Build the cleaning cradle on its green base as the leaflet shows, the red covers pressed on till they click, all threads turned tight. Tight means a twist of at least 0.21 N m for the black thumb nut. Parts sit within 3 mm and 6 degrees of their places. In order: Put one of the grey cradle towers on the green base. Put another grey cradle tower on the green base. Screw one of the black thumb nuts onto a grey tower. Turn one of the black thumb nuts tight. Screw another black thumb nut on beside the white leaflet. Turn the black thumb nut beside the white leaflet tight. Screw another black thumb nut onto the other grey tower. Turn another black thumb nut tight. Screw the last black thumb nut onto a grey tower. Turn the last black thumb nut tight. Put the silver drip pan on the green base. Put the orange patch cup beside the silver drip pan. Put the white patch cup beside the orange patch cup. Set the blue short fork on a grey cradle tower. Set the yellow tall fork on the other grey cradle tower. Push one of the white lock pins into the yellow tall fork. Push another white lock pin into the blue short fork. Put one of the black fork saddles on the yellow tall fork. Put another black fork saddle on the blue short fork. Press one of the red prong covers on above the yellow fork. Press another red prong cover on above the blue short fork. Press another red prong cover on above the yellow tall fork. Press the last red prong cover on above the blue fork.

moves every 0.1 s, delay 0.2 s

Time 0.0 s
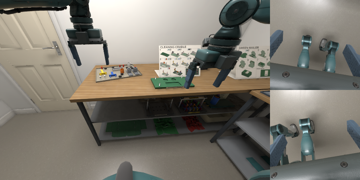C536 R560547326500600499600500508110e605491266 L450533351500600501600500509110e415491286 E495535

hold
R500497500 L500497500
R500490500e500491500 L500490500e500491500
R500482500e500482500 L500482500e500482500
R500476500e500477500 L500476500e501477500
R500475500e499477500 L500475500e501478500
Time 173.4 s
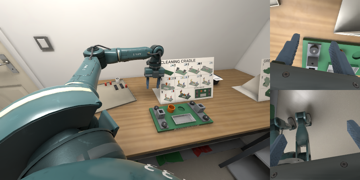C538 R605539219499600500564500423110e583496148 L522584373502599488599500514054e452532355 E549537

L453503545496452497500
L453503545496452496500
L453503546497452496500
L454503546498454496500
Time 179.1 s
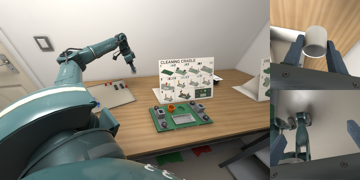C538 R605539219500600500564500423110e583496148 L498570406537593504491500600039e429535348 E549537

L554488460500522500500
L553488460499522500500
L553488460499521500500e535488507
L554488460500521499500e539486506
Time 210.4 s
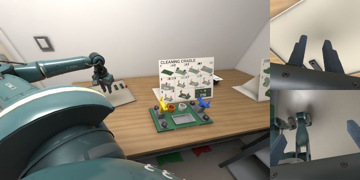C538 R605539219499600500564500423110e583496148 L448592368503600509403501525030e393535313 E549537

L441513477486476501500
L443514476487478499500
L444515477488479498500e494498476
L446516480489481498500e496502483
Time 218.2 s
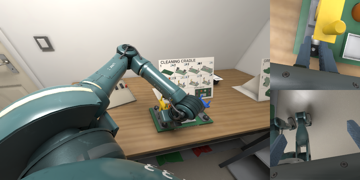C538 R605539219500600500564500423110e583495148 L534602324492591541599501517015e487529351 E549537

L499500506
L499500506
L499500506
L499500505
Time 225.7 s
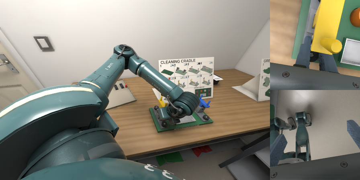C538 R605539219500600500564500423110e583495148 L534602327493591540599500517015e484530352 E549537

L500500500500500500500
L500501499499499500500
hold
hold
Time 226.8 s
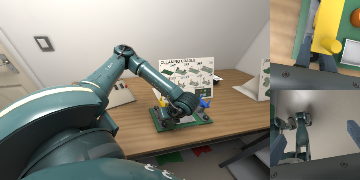C538 R605539219500600500564500423110e583495148 L534602327493591540599500517015e484530352 E549537

L498502506
L500501500499500500500
hold
hold
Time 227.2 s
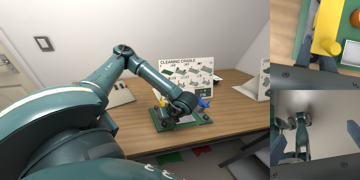C538 R605539219499600500564500423110e583496148 L533602327493591540599500517015e483530352 E549537

hold
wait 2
L500500500500500500500
hold
hold
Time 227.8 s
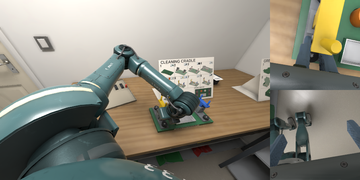C538 R605539219500600500564500423110e583496148 L534602327493591540599500517015e484530352 E549537

hold
L500500500500500500500
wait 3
L500500500500500500510
hold
hold
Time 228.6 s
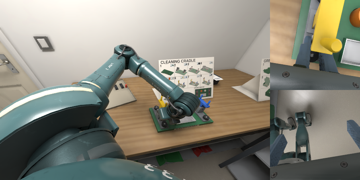C538 R605539219500600500564500423110e583495148 L534602327493591541599500517015e484530352 E549537

hold
hold
L500501500502500500500
L499502500509500502475
L499502500510500502500
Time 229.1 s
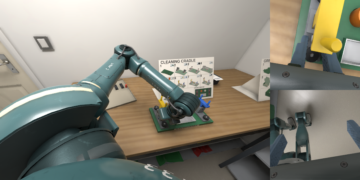C538 R605539219500600500564500423110e583495148 L534602326493591541599500517025e484530352 E549537

L500501500506500501500
L500500500
hold
hold
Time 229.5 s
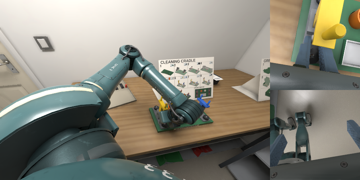C538 R605539219499600500564500423110e583495148 L533603327491586550599500517016e489530350 E549537

hold
L500501500498500499500
L500502501496499499500
L499502503
L500500500500500500500
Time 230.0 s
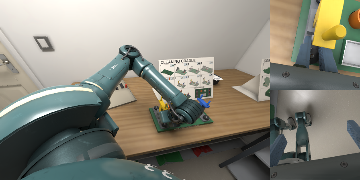C538 R605539219500600500564500423110e583495148 L534603327492587549599500517015e489530350 E549537

L500501499
L500501499500500500500
hold
hold
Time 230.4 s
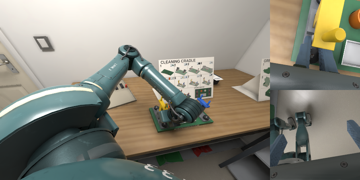C538 R605539219499600500564500423110e583496148 L534602327492587548599500517015e488530350 E549537

hold
L500502500499500500500
hold
hold
L499502502
L499502504
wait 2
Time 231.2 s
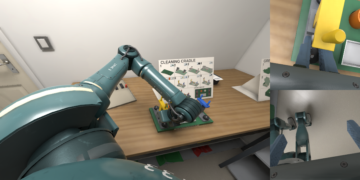C538 R605539219500600500564500423110e583495148 L533602327492588548599500517015e488530351 E549537

L500501500
hold
hold
hold
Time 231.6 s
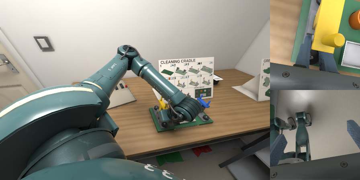C538 R605539219500600500564500423110e583495148 L533602327492588548598500517015e487530351 E549537

hold
hold
L500502500499500500513
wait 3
L500498499
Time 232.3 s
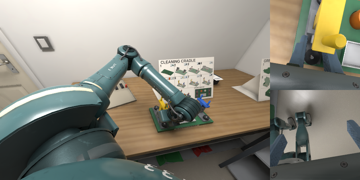C538 R605539219500600500564500423110e583495148 L533603327492588547598500517028e487530351 E549537

L501487494
L503473486
L505459477
L503450475e510461486
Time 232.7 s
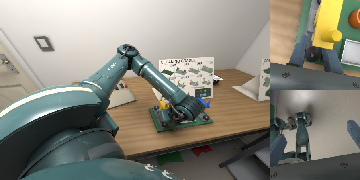C538 R605539219500600500564500423110e583495148 L534599325492588547598500517028e487529350 E549537

L491448487498499500500e488460493
L477454504495498499500e460473504
L463473525492497499500e435496515
L455492538490497499500e417514517
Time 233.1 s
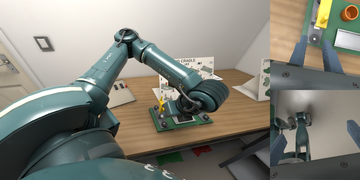C538 R605539219499600500564500423110e583495148 L532579318492589545598500518028e488516347 E549537

L453504545490497498500
L454509546490498498500
L454514545489497498500
L453516543489497498500
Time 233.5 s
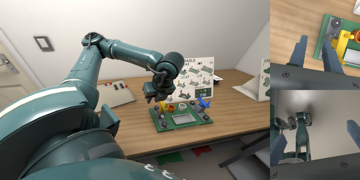C538 R605539219499600500564500423110e583496148 L514576334493595532598499522028e457520352 E549537

L451516542488496497500
L448516538488496497500
L445516532488497497500
L442516525488497497500
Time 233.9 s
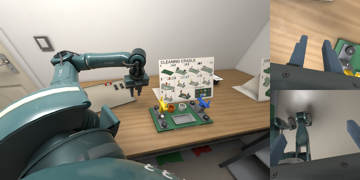C538 R605539219499600500564500423110e583496148 L494582352497599514597500526028e424535345 E549537

L439516517488496497500e462527461
L438516510488496497500e469526462
L438516503488497497500e472517461
L436516497488497497500e473501460
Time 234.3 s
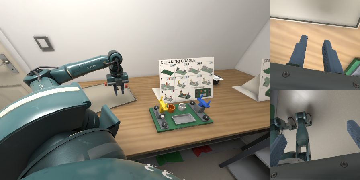C538 R605539219499600500564500423110e583496148 L469589361502600496595499531028e405547330 E549537

L436514492489497497500e475487460
L436514490489497496500e479479463
L437514490490497496500e485477470
L438515490491498497500
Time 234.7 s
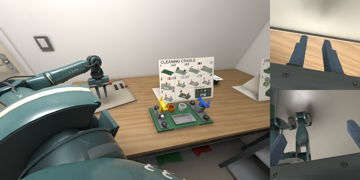C538 R605539219499600500564500423110e583496148 L442595359508597479594500535028e394549313 E549537

L442516493492498497500
L446518495492498498500
L460519499494499499500
L474518501497499499500
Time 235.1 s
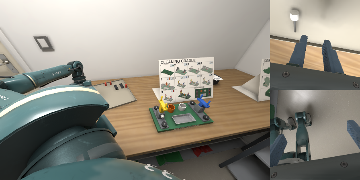C538 R605539219499600500564500423110e583495148 L417602356514593467592500539028e389542303 E549537

L488511502
L496504501
hold
hold
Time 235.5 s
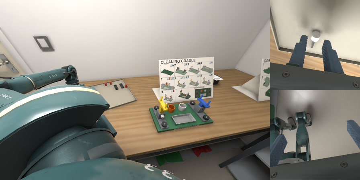C538 R605539219500600500564500423110e583495148 L407608356516591463592500540028e389543303 E549537

hold
L501500500499500500500
L501500501e501505502
L501500501e500503499
hold
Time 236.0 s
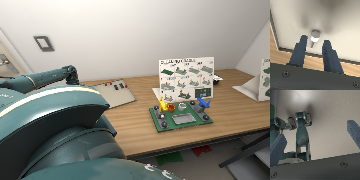C538 R605539219500600500564500423110e583495148 L407608356516591462592500540028e389543303 E549537

hold
hold
L500506500
L499512500500499500500
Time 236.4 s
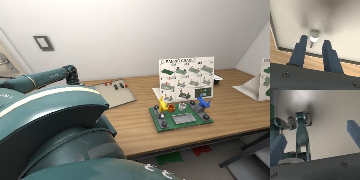C538 R605538219499600500564500423110e583495148 L407607356516591462592500540028e389543304 E549537

L499513500
L500510500501499500500
L500507500
L500505500500500500472
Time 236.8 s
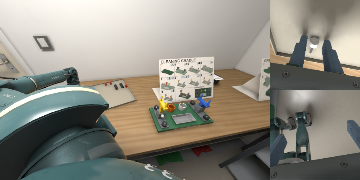C538 R605538219500600500564500423110e583495148 L407612356516591462591500541028e389543304 E549537

L500503500500500500500
hold
L498501499
L499499499
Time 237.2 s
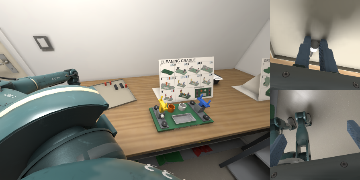C538 R605538219499600500564500423110e583495148 L408613356517591463591500541016e389544305 E549537

L500487499499499500500
L503472500500497500500e498497494
L516460499500492500500e497488494
Re500498499 L532455499499487500500e499476496
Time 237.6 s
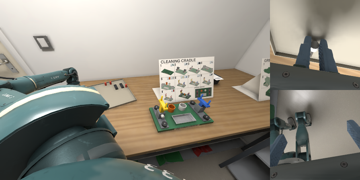C538 R605538219500600500564500423110e583495148 L408609356517591463591500542015e389543304 E549537

L547461502499484500500e501477501
L558470506499482499500e503488507
L563480510499481498500e506498516
L566485513499480498500e508502521
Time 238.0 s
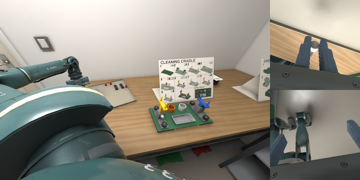C538 R605539219499600500564500423110e583495148 L422593357523591467581501559015e389536302 E549537

L566489515499479499500
L566491517500478499500
L565493517500477499500
L565493517500476498500
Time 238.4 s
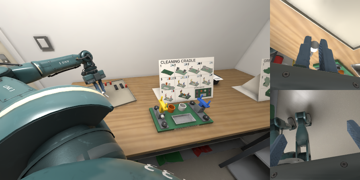C538 R605539219500600500564500423110e583495148 L450587362533591474561501579015e392536310 E549537

L566493516500475498500
L565493515500475498500
L565493512500475498500
L566493509500475499500
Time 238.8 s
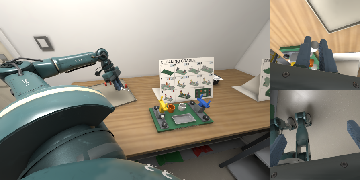C538 R605539219500600500564500423110e583495148 L477584368542590486530500595015e399536322 E549537

L565493504501475499500
L566493500501474499500
L564492494501473498500
L563491488500473498500e546507531
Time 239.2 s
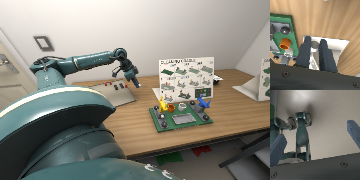C538 R605539219500600500564500423110e583495148 L505581371545589502495500600015e411539336 E549537

L561491481500473498500e552504529
L558492476501474499500e560500527
L555492470501473499500e566500522
L552492466501473499500
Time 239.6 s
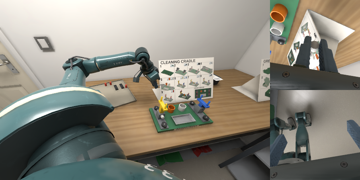C538 R605539219500600500564500423110e583495148 L531578365543588520458500591015e430542349 E549537

L549492461500474498500
L547492458500475498500e579489500
L545493456501476499500e581486491
L544493454501476500500e581485482
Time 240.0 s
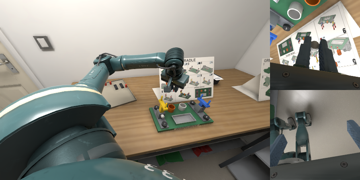C538 R605538219500600500564500423110e583495148 L552573350534587535427500569015e461541356 E549537

L543494452500477499500e577476472
L542494451501477499500e570463463
L542495452501478499500e565459453
L544499455501479499500e560467445
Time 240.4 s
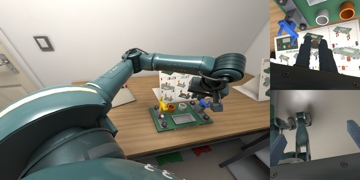C538 R605539219500600500564500423110e583495148 L571571331520587546408500540015e494534349 E549537

L548508463500480499500e556488442
L548520474500481499500
L538536495500482500500
L526549514501483500500
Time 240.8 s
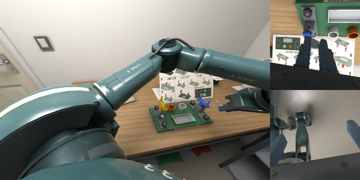C538 R605539219500600500564500423110e583495148 L590572314505586551400500510015e520521326 E549537

L511553525501486499500
L500550525500490499500
L495540522500494500500
L495529517
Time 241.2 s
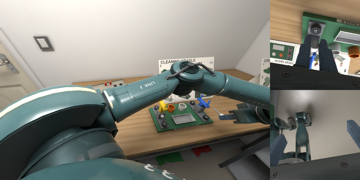C538 R605539219500600500564500423110e583495148 L599591319493585552401500486015e532533312 E549537

L498515510
L499505503
hold
hold
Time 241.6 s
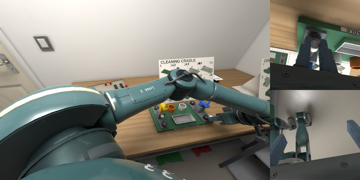C538 R605539219500600500564500423110e583495148 L598601325491585552402500483015e531541314 E549537

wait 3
L500499499
hold
hold
L500500500
hold
L500501501500501500500
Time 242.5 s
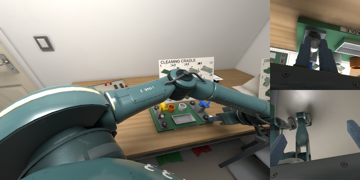C538 R605539219500600500564500423110e583495148 L597601325491585552401500483015e531541315 E549537

L499502503
L498503505501502500500
L498502506
L499501506
L499500506
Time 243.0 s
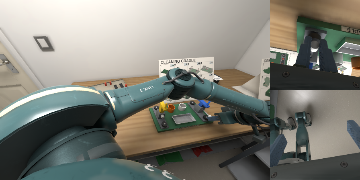C538 R605539219500600500564500423110e583495148 L597602326492585553401500485015e530541316 E549537

L499500506
L499500506
L499500506
L499500506
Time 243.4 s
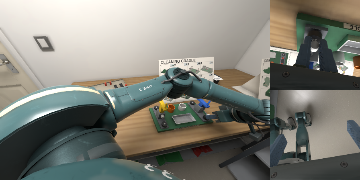C538 R605539219500600500564500423110e583495148 L597602328492585553401500485015e530541317 E549537

L499500506
L499500506
L499500506
L500500505
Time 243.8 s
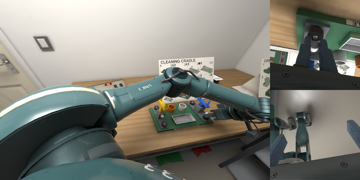C538 R605539219500600500564500423110e583495148 L596602331492585553401500485015e529541318 E549537

L499500505
L499500506
L499500506
L499500506
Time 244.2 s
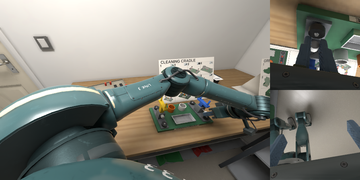C538 R605539219500600500564500423110e583495148 L596602333492585553401500485015e528541319 E549537

L499500506
L499500506
L499500506
L499500505
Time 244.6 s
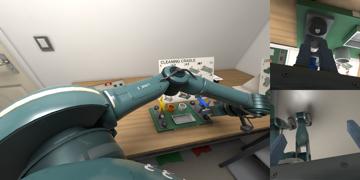C538 R605539219500600500564500423110e583495148 L595602336492585553401500485015e528541320 E549537

L499500505
hold
hold
hold
